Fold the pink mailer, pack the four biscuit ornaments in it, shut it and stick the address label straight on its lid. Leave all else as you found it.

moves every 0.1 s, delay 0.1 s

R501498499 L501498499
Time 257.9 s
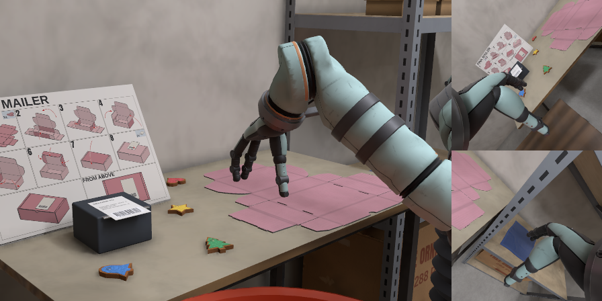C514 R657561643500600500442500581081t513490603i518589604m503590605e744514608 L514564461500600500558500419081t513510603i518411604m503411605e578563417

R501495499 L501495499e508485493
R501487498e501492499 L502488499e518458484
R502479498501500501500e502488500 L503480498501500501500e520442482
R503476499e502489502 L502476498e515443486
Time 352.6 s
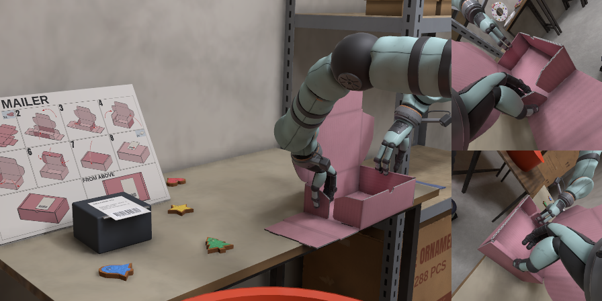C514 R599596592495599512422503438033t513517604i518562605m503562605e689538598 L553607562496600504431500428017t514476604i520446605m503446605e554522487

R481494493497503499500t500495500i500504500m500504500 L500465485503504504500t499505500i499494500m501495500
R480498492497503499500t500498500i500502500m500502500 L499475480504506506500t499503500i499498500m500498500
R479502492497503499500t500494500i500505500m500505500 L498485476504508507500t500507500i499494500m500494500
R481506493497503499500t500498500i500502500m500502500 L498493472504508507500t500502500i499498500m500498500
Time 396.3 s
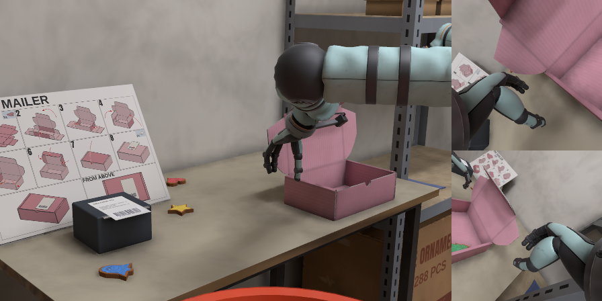C514 R607559628478598500410479538029t513518604i518560605m503560605e711509610 L530591565500600500563500423064t513498605i518422605m504422605e530526476

L448507504500496501500
L448507505501496501500e504508513
L452505504501496501500
L471502502
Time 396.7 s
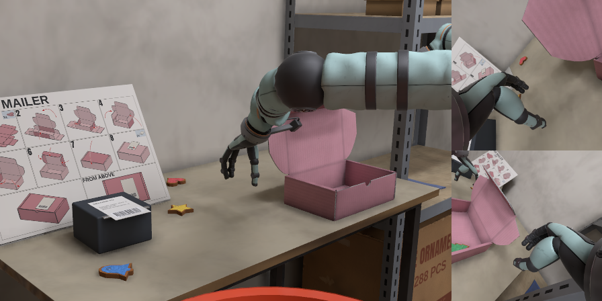C514 R607559629478598500410480538029t513518604i518560605m503560605e711509610 L509595567501600499567499426067t513500605i518422605m504421605e531529479

Lm500501500
hold
hold
hold
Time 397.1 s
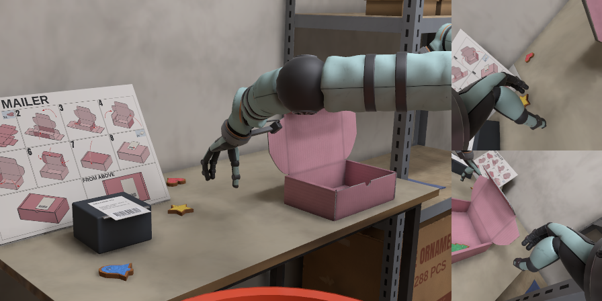C514 R607559629478598500410480538029t513518604i518560605m503560605e711509610 L499596568500600500569500428067t513501605i518422605m504421605e532531481

hold
L501499500
L501499501
L501499500
hold
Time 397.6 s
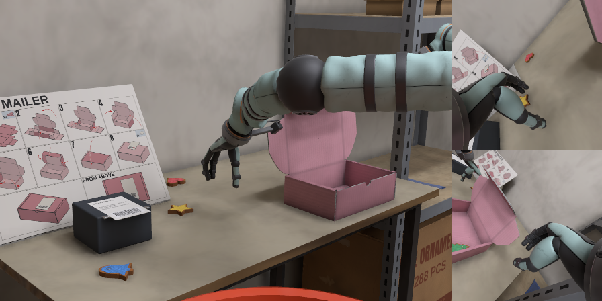C514 R607559629478598500410480538029t513518604i518560605m503560605e711509610 L499596568500600500569500428066t513501605i518422605m504422605e532531482

hold
L501498498
R499498498 L501498496 B501500499
R498498497500499500500 L500499495500499500500 B501500497
R497499496 L499499493 B502501495
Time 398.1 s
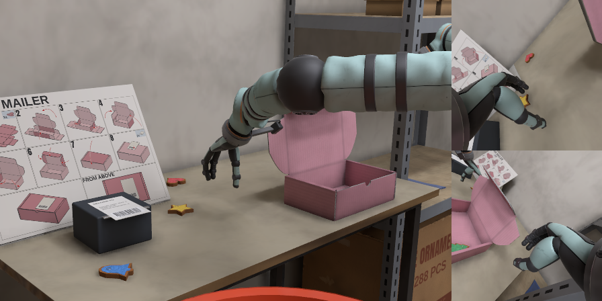C514 R607559628478598500410480538029t513518604i518560605m503560605e711509611 L499596568500600500569500428066t513501605i518422605m504422605e532531481

R497499495500499500500 L500498491500499500500 B502501494
R495498495500498500500 L499499489500498500500 B503501492
R495498494 L499499487500498500500 B503501491
R494499494500498500500 L498498486500498500500 B504502490
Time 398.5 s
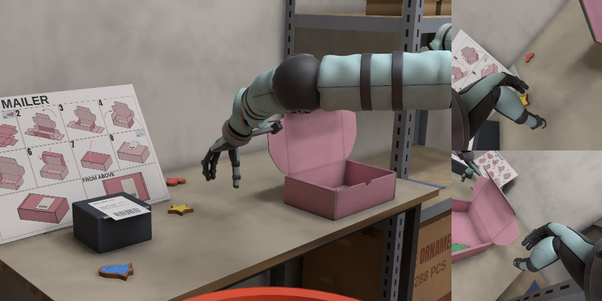C514 R607559628478598500410480538029t513518604i518560605m503560605e711509610 L499596568500600500570500428066t513501605i518422605m504422605e530530481

R493499493500497500500 L498498484500498500500 B504502488
R492498492500497500500 L498499482500498500500 B505502487
R492498491500497500500 L498498480500497500500 B505502486
R491498490500497500500 L498498479500496500500 B506502484
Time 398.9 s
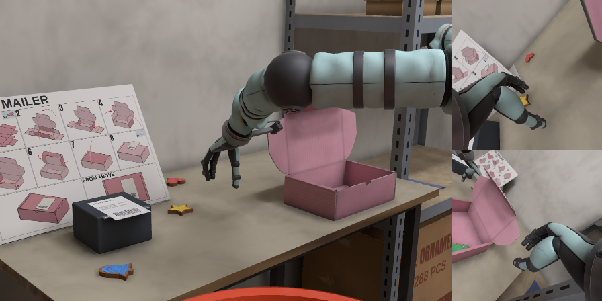C514 R607559628478598500410480538029t513518604i518560605m503560605e710510610 L499596568500600500569501428066t513501605i518422605m504422605e526529481

R490498489500497501500 L498499478500497500500 B506502483
R489499490500497501500 L497499477500497499500 B506502482
R489499489500496500500 L497498475499496499500 B507503481
R489498488501496500500 L497498473499496500500 B507503480
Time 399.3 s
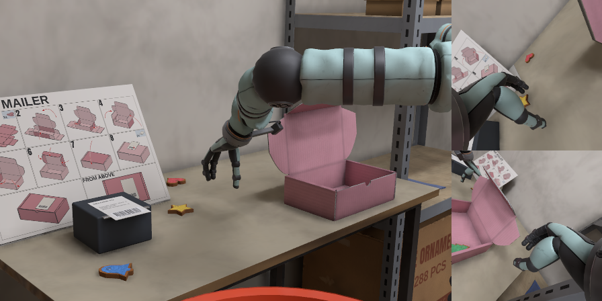C514 R607559628478597500410479538029t513518604i518560605m503560605e711510610 L499596568500600501569501428066t513501605i518422605m504422605e522527480

R488499488501496500500 L496499473500496500500 B507503480
R487499487500496500500 L496499472500496500500 B508503479
R487498487500496500500 L497499471500495500500 B508503478
R487499488500495500500 L497498471500495500500e499491480 B508503477
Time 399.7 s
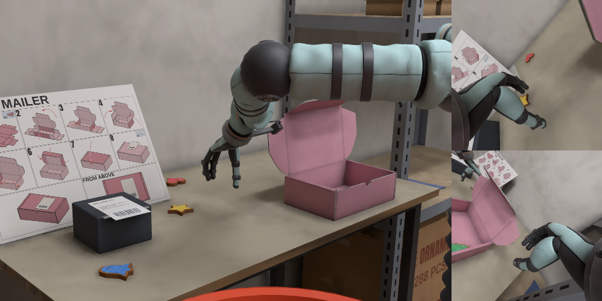C514 R607559628478598500410480538029t513518604i518560605m503560605e711511610 L499596568500600501569501428066t513501605i518422605m504422605e517525481

R487499487500495500500 L497498470499496499500 B509503477
R487498486500495501500 L496499469499496499500 B509503477
R486498487500495501500 L496499469500495500500 B508503476
R486499486500496500500 L497498469500495500500 B508504476
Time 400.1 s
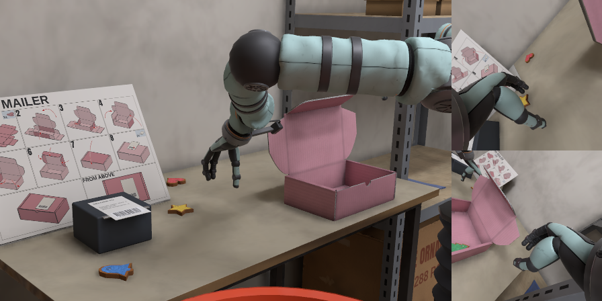C514 R607559628478598500410479538029t513518604i518560605m503560605e711512609 L499596568500600500569500428066t513501605i518422605m504422605e512521483

R487498485500496500500 L497498468499495500500 B509504476
R486498486500495500500 L496499469499495500500 B509503476
R486499488500495500500 L496499470500495500500 B509503476
R487499488500495500500 L497498470500496500500 B509503476
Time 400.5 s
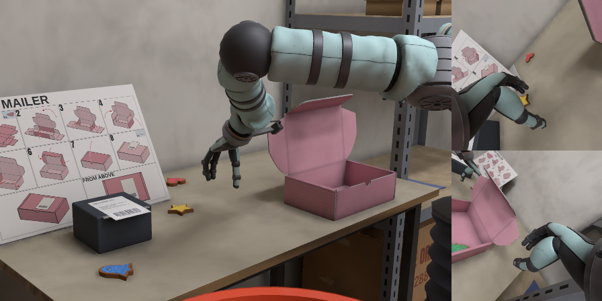C514 R607559628478598500410480538029t513518604i518560605m503560605e711512609 L499596568500600500570500428066t513501605i518422605m504422605e509518485

R487499487500495501500 L497498469499496500500 B508503477
R487499486500496501500 L497498470500495500500 B508503478
R488498486500496500500 L497498470500495499500 B508503478
R488498488500495500500 L497499472499496499500 B508503478
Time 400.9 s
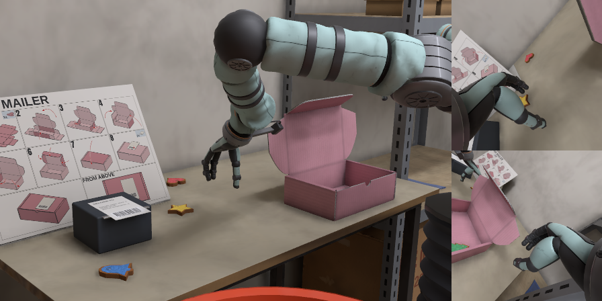C514 R607559628478597500410479538029t513518604i518560605m503560605e711513608 L499596568500600501569501428066t513501605i518422605m504422605e507514487

R488498489500496500500 L497499473500496500500 B508503479
R489499489500496500500e490497502 L497499474500496500500 B507503480
R490499489500496501500 L498498475499496500500 B507503480
R490498488500496501500 L499498475499496500500 B507503481
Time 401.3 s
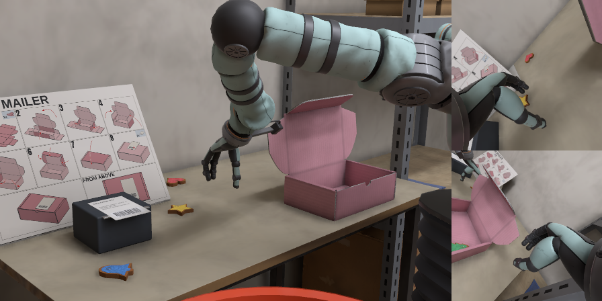C514 R607559629478598500410480538029t513518604i518560605m503560605e711513608 L499596569500600501569500428066t513501605i518422605m504422605e506509491

R491499490500497500500 L498498478500497500500 B506503483
R491499491500497500500 L497498479500497500500 B506502484
R492498491500497500500 L498499480500497500500 B505502485
R493498492500497500500 L499499482500497500500 B505502486
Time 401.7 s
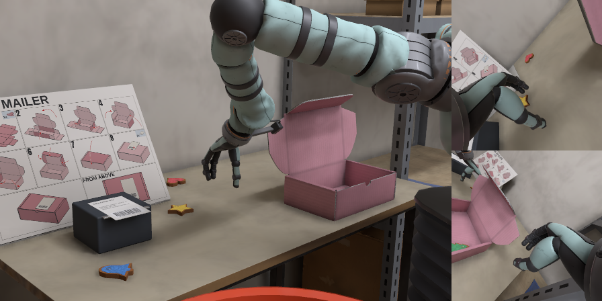C514 R608559629478598500410480538029t513518604i518560605m503560605e711513607 L499596569500600500569500428066t513501605i518422605m504422605e505505495

R494498492500497500500 L499498483500497500500 B505502487
R495499493 L499498485 B504502489
R495499494500498500500 L499498487500498500500 B503501491
R496498494 L499498488 B503501492
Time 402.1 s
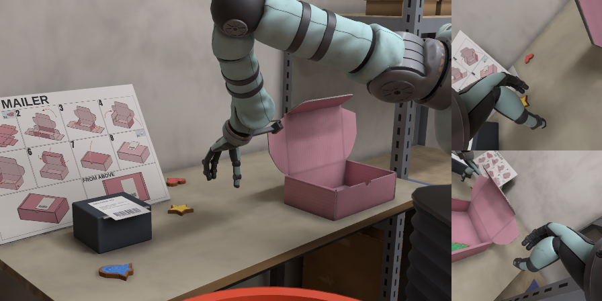C514 R608559629478598500410480539029t513518604i518560605m503560605e711513607 L499596569500600501569500428066t513501605i518422605m504422605e505502498

R498498496500499501500 L500498491500499500500 B503501493
R498499497 L500499493 B502501494
R499499497500499500500 L500499495499499500500 B501501496
R500498497 L500498496
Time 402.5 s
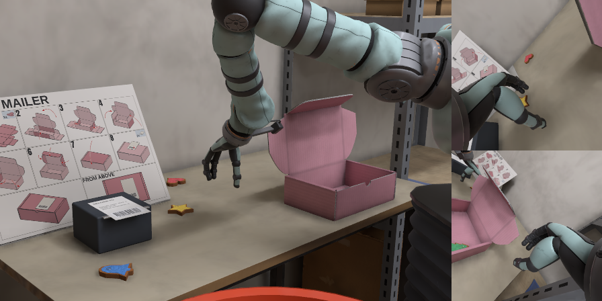C514 R608559629478597500410479539029t513518604i518560605m503560605e711513607 L499596569500600501569500427066t513501605i518422605m504422605e506500500

R500498498
hold
hold
hold
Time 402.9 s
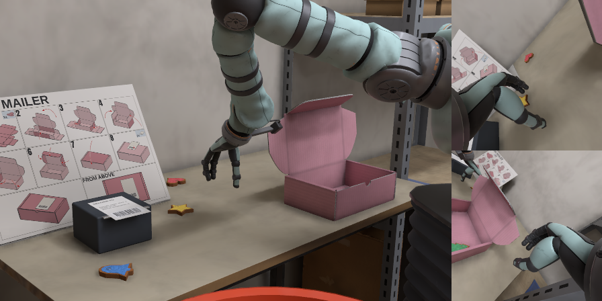C514 R608559628478598500410480538029t513518604i518560605m503560605e711513607 L499596569501600500569499428066t513501605i518422605m504422605e506500500

L484501499t500501500
L467503498500499500500t500496500i500503500m500502500
L462504498500498500500t500499500i500501500m500501500
L462503498501496501500t500498500i500502500m500501500
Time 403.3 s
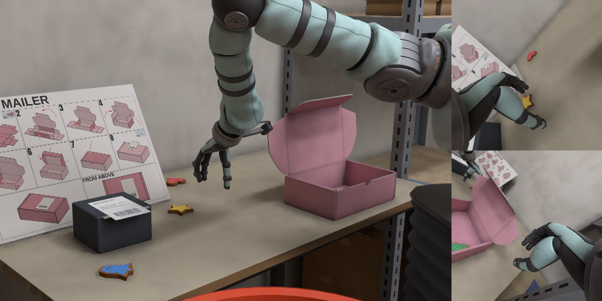C514 R608559629478598500410480538029t513518604i518560605m503560605e711513607 L492597569501600499570499428066t513500605i518422605m504422605e505500500

L462503498501496501500t500501500i500499500m500499500
L465503498500496501500
L479501499
hold
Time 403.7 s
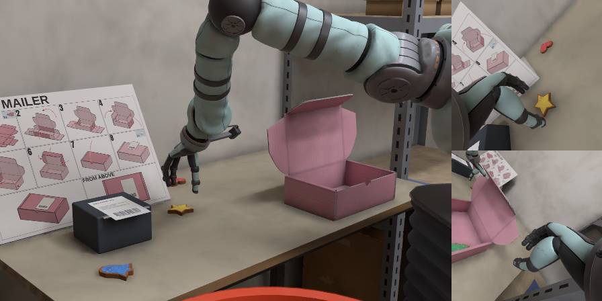C514 R608559628478598500410480538029t513518604i518560605m503560605e711513607 L475600568501600500573499432064t513499605i518423605m504422605e504502502

hold
hold
L501498499
hold
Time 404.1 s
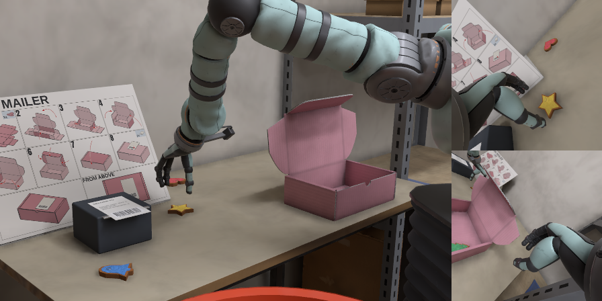C514 R608559628478598500410480538029t513518604i518560605m503560605e711513607 L473600568500600500574500433065t513500605i518422605m504422605e504503503

hold
L501498499e500498504
Le500497506
hold
Le501497505
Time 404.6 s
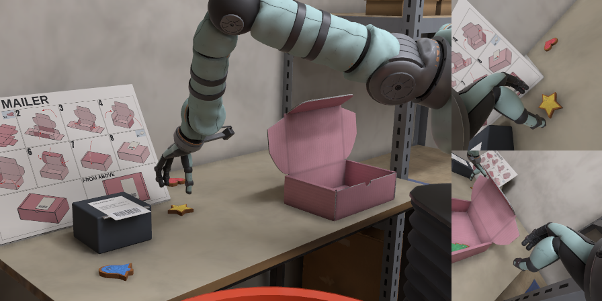C514 R608559629478598500410480538029t513518604i518560605m503560605e711513607 L473600568500600500574500433065t513500605i518422605m504422605e504501504

L501498499
Le501497507
Le502494509
Le502495509
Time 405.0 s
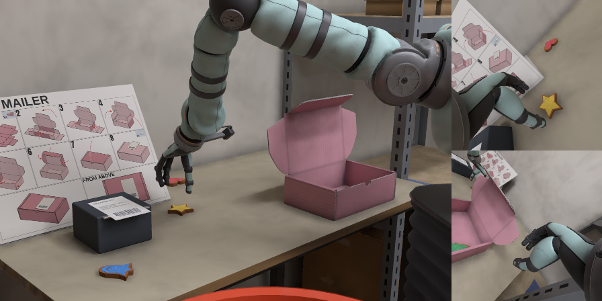C514 R608559629478598500410480538029t513518604i518560605m503560605e711513607 L473600568500600500574500433065t513500605i518422605m504422605e505500506

Le502496510
Le503494511
L501498498e504493514
Le505493516
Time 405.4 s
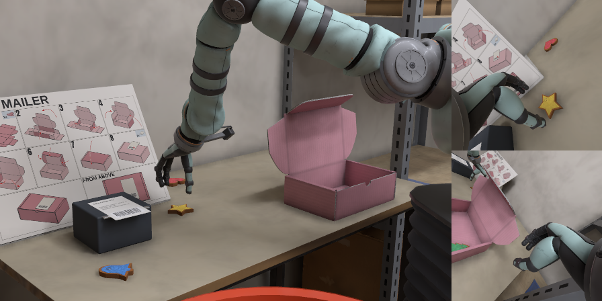C514 R608559629478598500410480538029t513518604i518560605m503560605e711513607 L473600568500600500574500432065t513500605i518422605m504422605e506497511

Le505493517
Le506492517
hold
Le502499507
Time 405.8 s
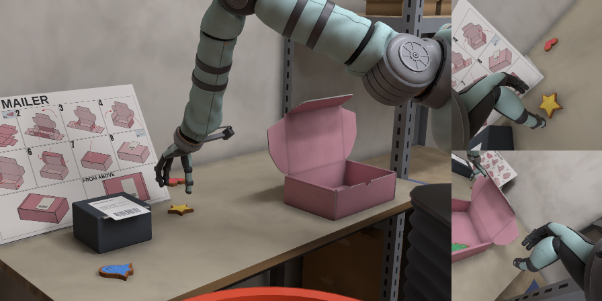C514 R608559629478598500410480538029t513518604i518560605m503560605e711513607 L473600568500600500574500432065t513500605i518422605m504422605e508494518

hold
hold
hold
L503509504t500502500i500498500m500498500
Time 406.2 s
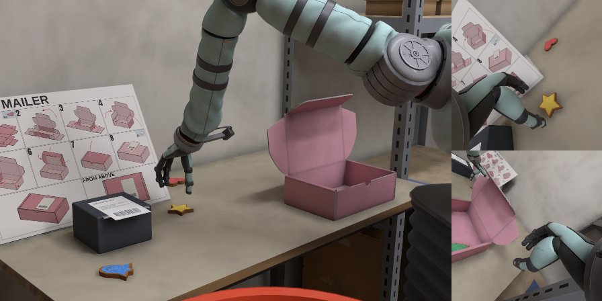C514 R608559629478598500410480538029t513518604i518560605m503560605e711513607 L473600568500600500574500432065t513500605i518422605m504422605e509493519

L504520508i500497500
L503522506i500498500
L502519504t500499500i500501500m500501500
L502516502t500497500i500503500e499514514
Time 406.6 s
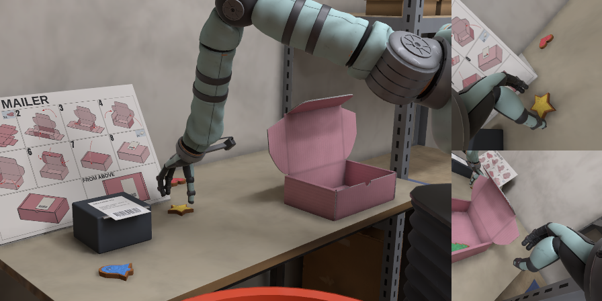C514 R608559629478598500410480538029t513518604i518560605m503560605e711513607 L474607571500600500574500432068t513501605i518420605m504420605e506500521

L502512499t500499500i500501500e508505533
L503505499t500499500i500502500m500501500e510499531
L502499500t500501500i500499500
hold
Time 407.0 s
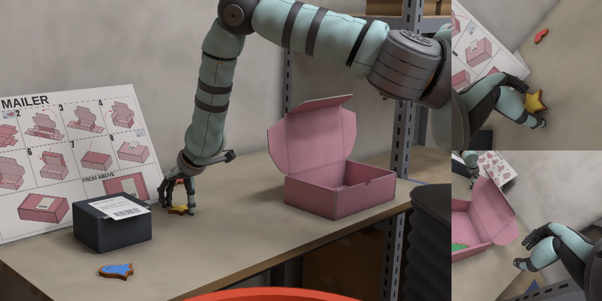C514 R608559629478598500410480538029t513518604i518560605m503560605e711513607 L474614571500600500574500432065t513499605i518422605m503421605e508503531

Lt500499500i500503500m500503500
Lt500493500i500509500m500509500
Lt500490500i500512500m500512500
Lt500490500i500512500m500512501
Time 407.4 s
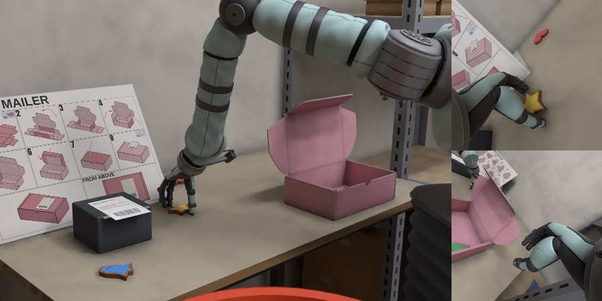C514 R608559628478598500410480538029t513518604i518560605m503560605e711513607 L474614572500600500574500432062t513498605i518426605m503423605e508503531

Lt500490500i500510500m500511500
Lt500490500i500505500m500505500
Lt500492500i500503500m500505500
Lt500501500i500501500m500501500
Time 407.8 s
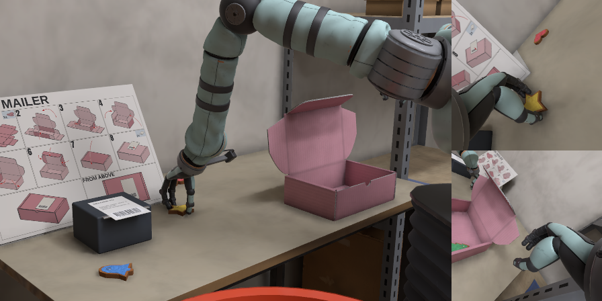C514 R608559629478598500410480538029t513518604i518560605m503560605e711513607 L475614572500600500574500432041t513489605i518437606m503436605e508503531

Lt500498499i500504499m500501499
Lt500493499i500507499m500503499
Lt501490499i500507499
hold
Lt501488499i500507499m500505500
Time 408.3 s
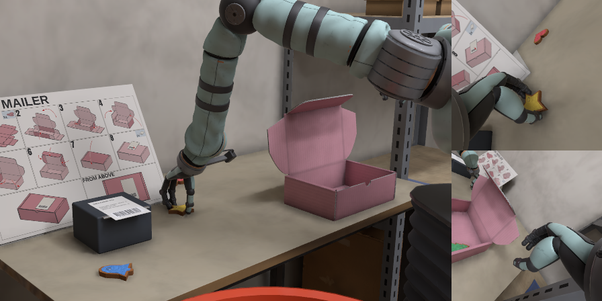C514 R608559629478598500410480538029t513518604i518560605m503560605e711513607 L474614572500600500574500432038t513488605i518439605m503437605e508503531

hold
Lt500488498i499507499m501506499
L501497499
L501486499e501491495
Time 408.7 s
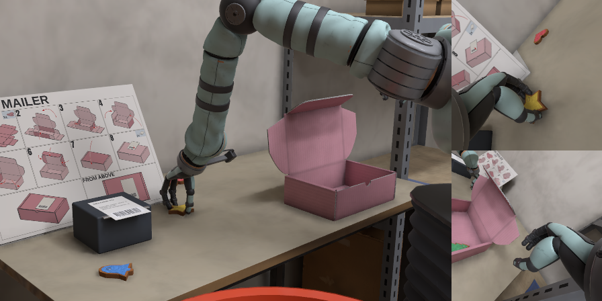C514 R608559628478598500410480538029t513518604i518560605m503560605e711513607 L474614572500600500574500432035t513487605i518441605m503438605e508503531

L502473499e502481487
L509468497e505476486
L515471496e507478490
L511482497e505487495
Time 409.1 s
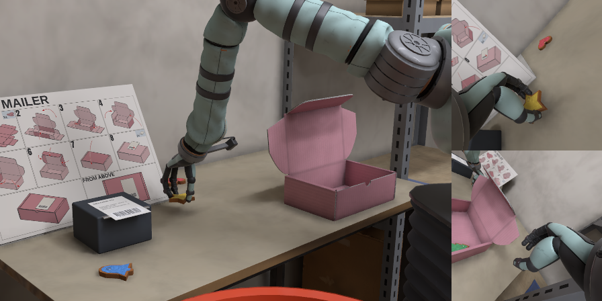C514 R607559628478598500410480538029t513518604i518560605m503560605e711513607 L476605571500600500574500432035t512487604i518441605m503438605e509496526

hold
L501498499
hold
hold
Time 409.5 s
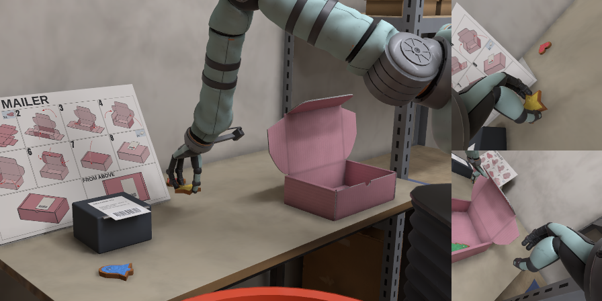C514 R608559629478598500410480538029t513518604i518560605m503560605e711513607 L478601571500600500574500432035t512487604i518441605m503438605e511492524

R501498500 L501497501 B499499500
R500498502 L499497503 B497498501
R500498503 L498497505 B495497502
R499498504500501500500 L497498507 B494496503
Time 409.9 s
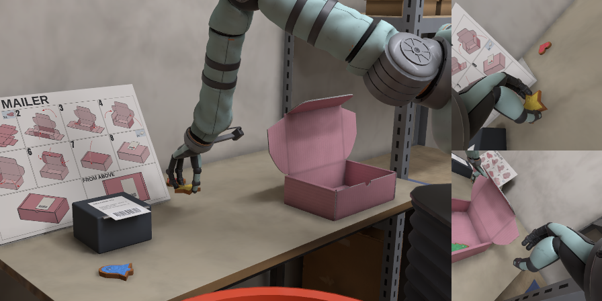C514 R608559629478598500410480538029t513518604i518560605m503560605e711513606 L478601571500600500574500433035t512487604i518441605m503438605e511492524

R498499506 L496498510500501500500 B492494504
R497499508 L495497512 B490493504
R497498509501501500500 L495497513t502488499i499507499m501506499 B489493505
R496498510 L495497515501501501500 B489492506
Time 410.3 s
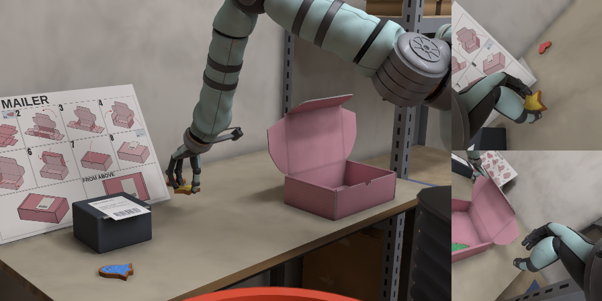C514 R608559629478598500410480538029t513518604i518560605m503560605e710514605 L478601571500600499574499433035t512487604i518441605m503438605e514494524

R495499511500501501500 L494498515 B488492506
R496499511500502501500 L493497516500501500500t501489498 B487492505
R496498510 L493497516500502500500t500491499i499506499 B488491505
R496498510 L494497515t500493499i499504499m500505499 B488491505
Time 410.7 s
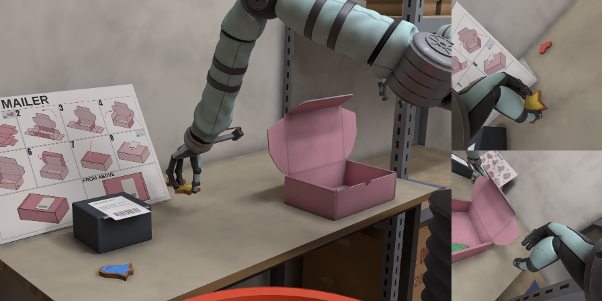C514 R607559629478598500410480538029t513518604i518560605m503560605e710515602 L478601571500600500574500433035t513487605i518441606m503438606e519496522

R497499510500501500500 L495497515 B489492505
R497499509 L495498513500501500500m501504499 B490493505
R496498508501501500500 L495498511t500490499i499505499 B491494504
R497498505 L496498509t500488498m501505498 B493495503
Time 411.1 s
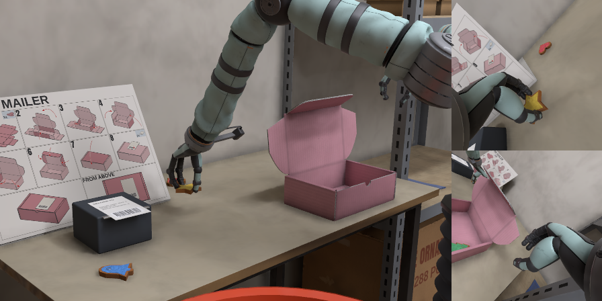C514 R608559629478598499410480538029t513518604i518560605m503560605e709516600 L478601571500600499574499433036t513488605i518441606m503439606e525499521

R499498504 L497498506501501501500i499506498 B495497503
R500499503500501500500 L499498504t500488498 B496498502
R500499501 L500498501
hold
